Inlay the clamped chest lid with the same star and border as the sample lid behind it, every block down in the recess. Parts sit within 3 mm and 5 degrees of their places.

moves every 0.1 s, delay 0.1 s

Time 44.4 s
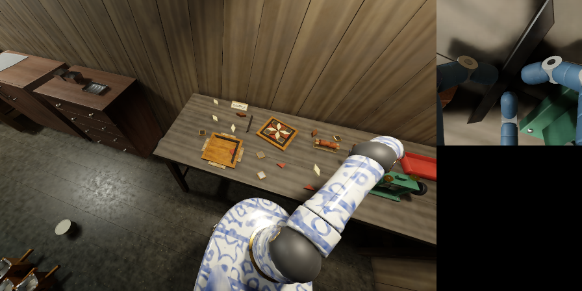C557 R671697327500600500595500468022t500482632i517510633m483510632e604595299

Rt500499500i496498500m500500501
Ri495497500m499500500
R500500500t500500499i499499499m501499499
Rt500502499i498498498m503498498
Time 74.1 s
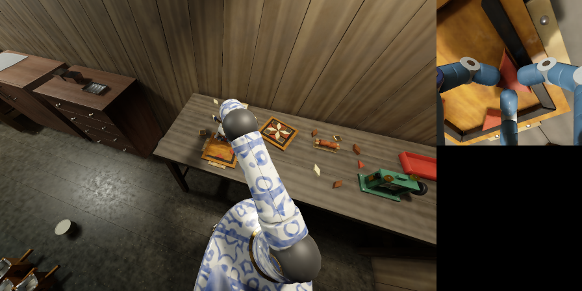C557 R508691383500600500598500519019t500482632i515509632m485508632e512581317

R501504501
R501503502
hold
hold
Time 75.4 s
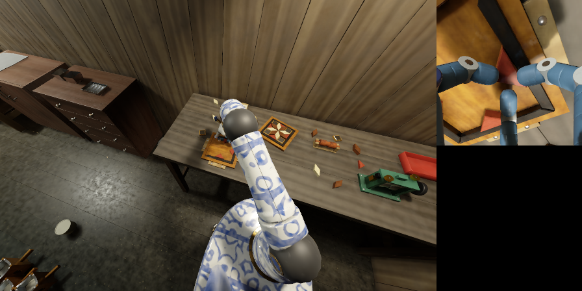C557 R509689382500600501598500519021t500480632i515509632m484509632e512578316

R530487466499501500500t500489500i511507500m489506500e509466484
R541494453499502500500t500489501i511507501m489507501e514464482
R547499446499503500500e520465482
R549500444499503500500e524468483
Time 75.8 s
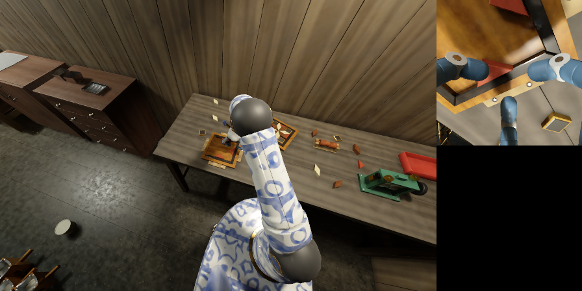C557 R525685365500600501599500517046t500468633i526516633m473515633e519563308

R549500445499503500500m499501500
R548500446499503500500i501500500
R546500447499503500500
R542501451499503500500
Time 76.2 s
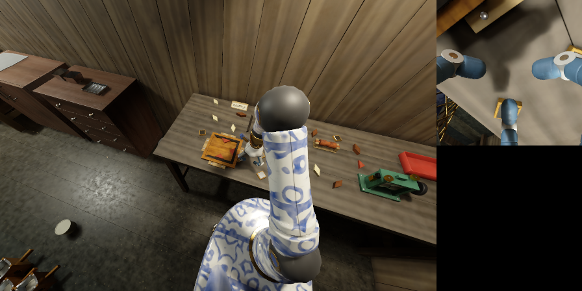C557 R545685342499600501599500513049t500467633i528516633m472516633e532552302

R532506463
R521510476
R511508489499500499500
hold
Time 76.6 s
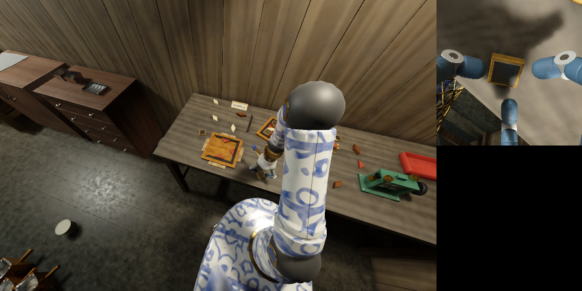C557 R554688330500600500599500511049t500467633i528516633m472516633e540550301

hold
hold
R500505498500499500500
R500511496500498500500
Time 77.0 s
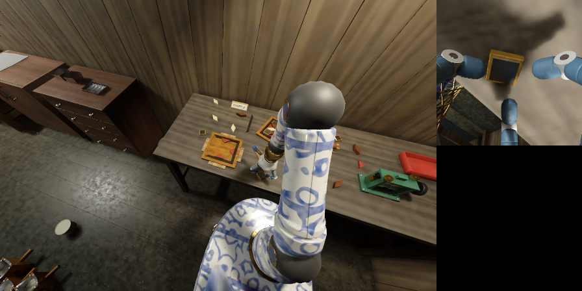C557 R555689330500600500599500512049t500467633i528516633m472516633e540551301

R500515496500498500500
R500515497500498500500
R500511498
R500506499
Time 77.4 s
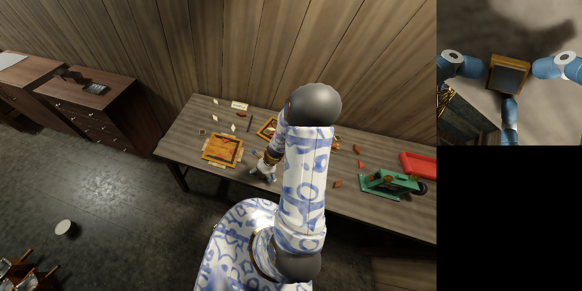C557 R555695329500600500599500514049t500467633i528516633m472516633e543555305

R500503499
hold
hold
Rt500503500i498499500m502499500
Rt500508500i493496500m507496500
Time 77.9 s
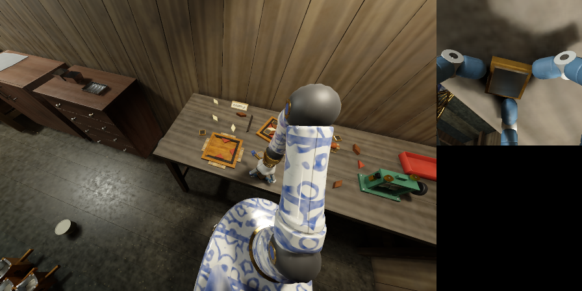C557 R555695328500600500599500514048t500468633i528516633m472516633e544555306

Rt500501500i499500499m501500499
Rt500500499i498499498m502499498
R500499500
R500497500t500504499i495497499m505497499
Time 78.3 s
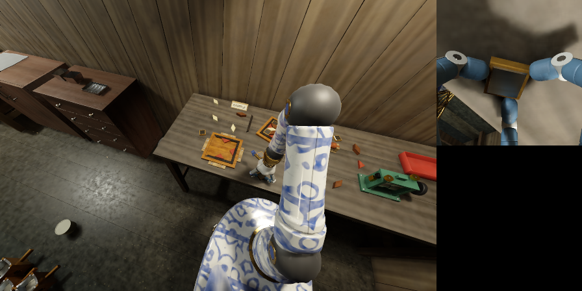C557 R555695328500600500599500514042t500470632i525515632m475515632e543555305

R500494500
R500489500
R500486500
R500490500
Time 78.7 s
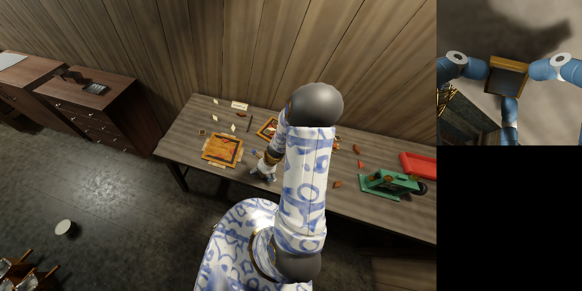C557 R555691328500600500599500514042t500471633i525514633m475514633e542552303

hold
hold
hold
R489492506500496500500
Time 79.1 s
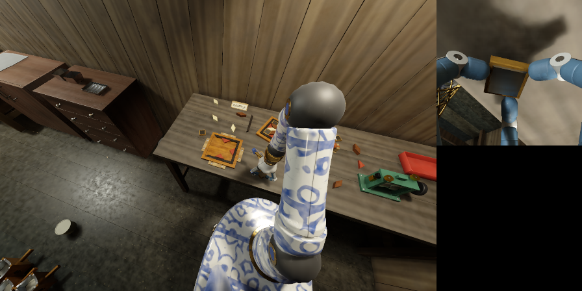C557 R555690329500600500599500514042t500471633i525514633m475514633e542552302

R476485515500490500500
R459484524500481500500
R448488531500472500500
R442492535500466500500
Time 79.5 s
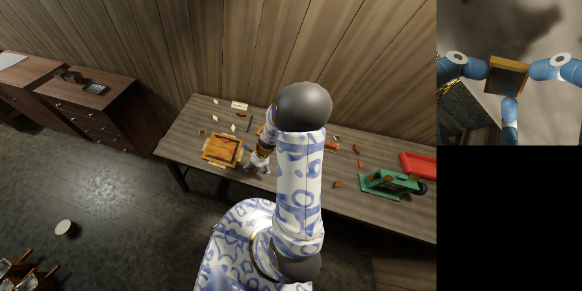C557 R539685338500600500592500540042t500471633i525514633m475514633e530551300

R440495536500463500500
R443499535500467500500
R449503531500473500500
R463510522501482500500
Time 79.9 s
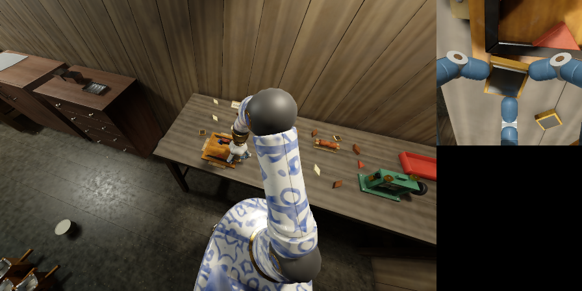C557 R515684352501600499563500578042t500471633i525514633m475514633e520557303

R479515512501491501500
R491511505
R498504502
R500500500
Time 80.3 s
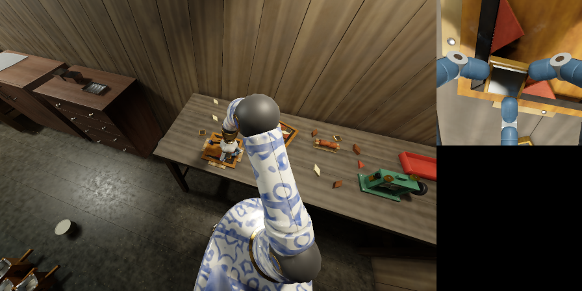C557 R509688356500600500557500582042t500471633i525514633m475514633e517561306

hold
hold
hold
R501500500
R502500499
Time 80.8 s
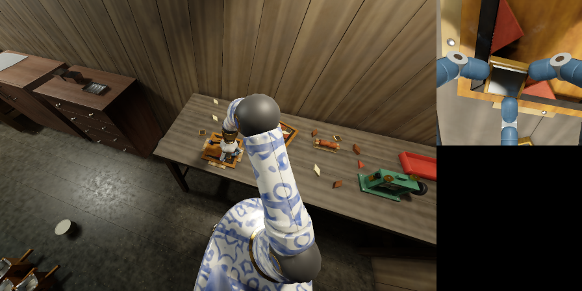C557 R510689356500600500557500582042t500471633i525514633m475514633e518561306

R502501499
R501502500
R500504500
R500505500
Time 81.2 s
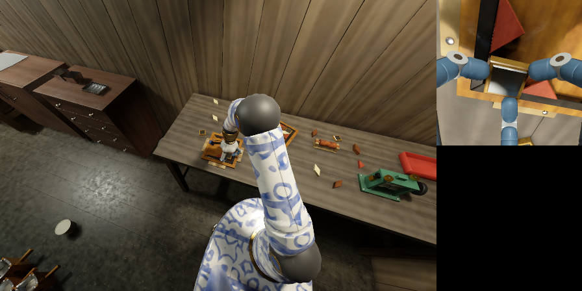C557 R510690355500600500557500582042t500471633i525514633m475514633e518562307

R500505500
R501506499
R501505498
R501503497
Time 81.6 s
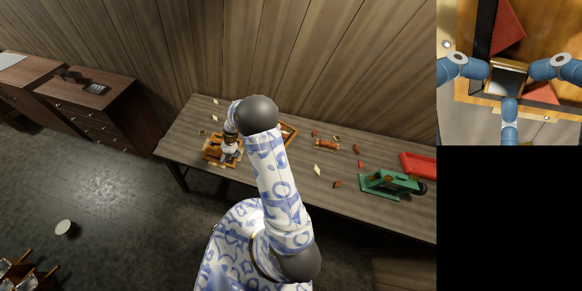C557 R510692355500600500557500582042t500471633i525514633m475514633e518563308

hold
hold
hold
Rt500502500i497498499m502499499
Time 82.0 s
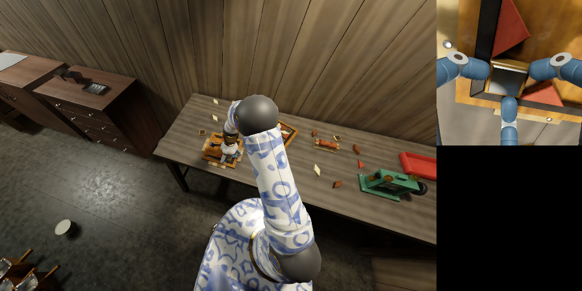C557 R510692355500600500557500582041t500471633i525515633m475514633e518563308

Rt500499500i499500500m500501500
Ri501500500m499501500
Rt500498500i502501500m498501500
Rt500496500i504502500m496502500
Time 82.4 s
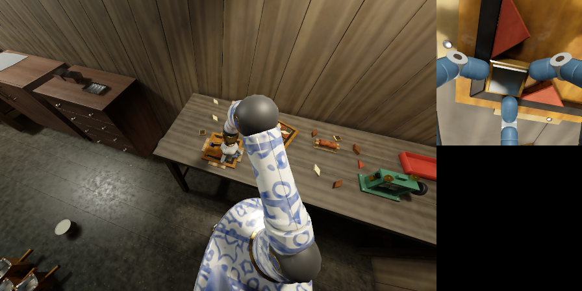C557 R510692355500600500557500582043t500470633i526515633m475515633e518563308

Rt500497500i503502500
Rm498501500
hold
R501497500
R501492500
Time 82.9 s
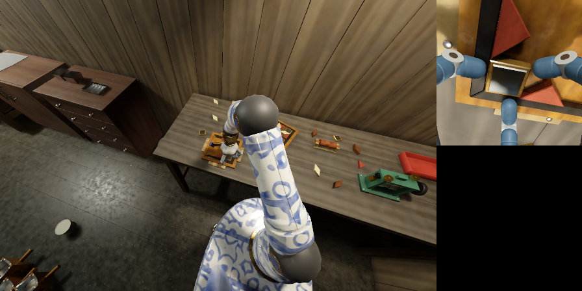C557 R510692355500600500557500582050t500467633i528517634m472516633e518563308

R505487500
R513484500500499500500
R529486502500498500500
R548492504500497500500
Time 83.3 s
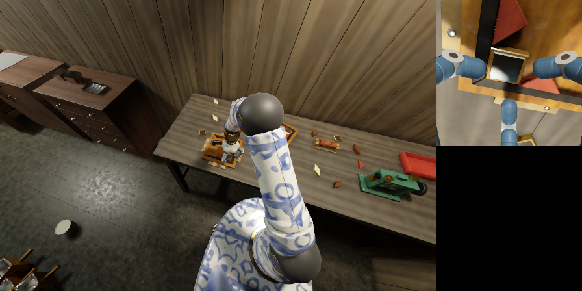C557 R514687355500600500556500583050t500467633i528517634m472516633e522559306

R560497506500496499500
R564499506499495499500
R562500505499495500500
R558501505500495500500
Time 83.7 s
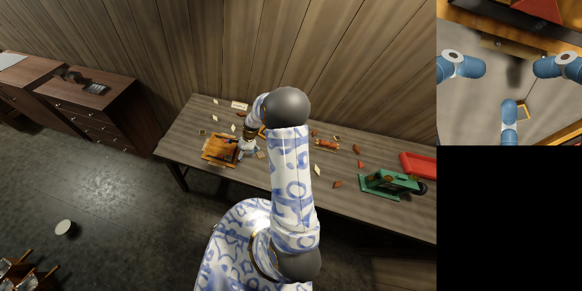C557 R539685357500600500551500586050t500467633i528517634m472516633e538558308

R547504504
R532508502500498499500
R518508501
R508504501
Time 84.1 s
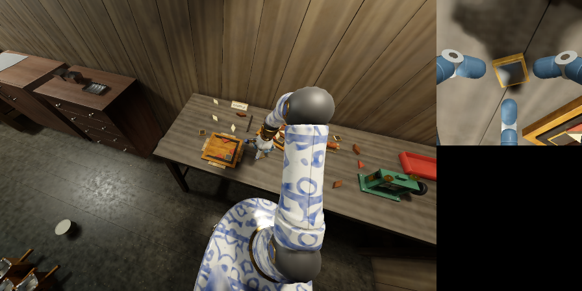C557 R556688359500600500547500588050t500467633i528517634m472516633e547560310

hold
hold
hold
R500505499
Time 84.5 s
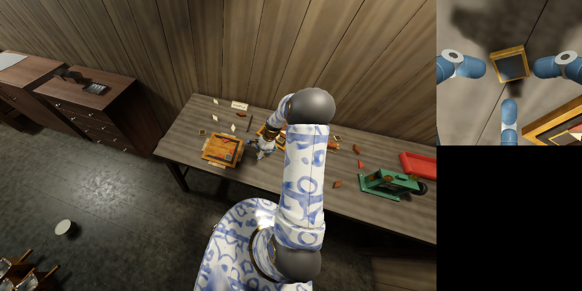C557 R557688359500600500547500588050t500467633i528517634m472516633e547561311

R500511499500499500500
R501514500
R501514500500499500500
R501511500
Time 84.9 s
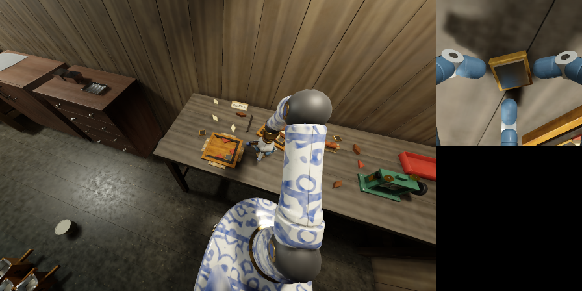C557 R558694359500600500546500589050t500467633i528517634m472516633e547564313

R500507500
hold
hold
Rt500503499i498498499m502499499
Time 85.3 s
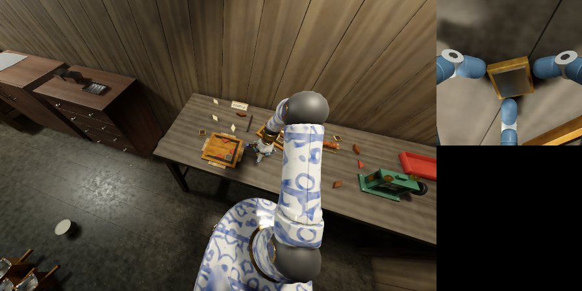C557 R558695359500600500546500589050t500467633i528517634m472516633e548565314

Rt500509499i493496499m507496499
R500500500t500501500i499499500m501500500
Rt500500499i498499499m502499499
Ri498499498m502499498
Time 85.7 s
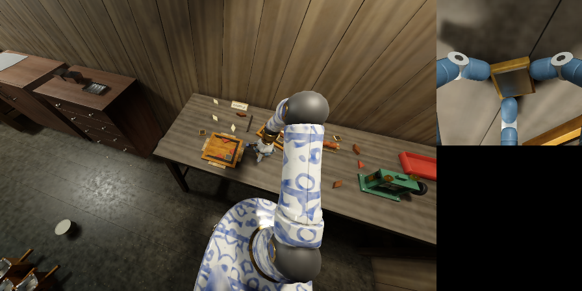C557 R558695359500600500546500589043t500471633i526515633m474515633e548565314

R500497500t500505499i495497498m505497498
R500493499
R500489499
R500487500
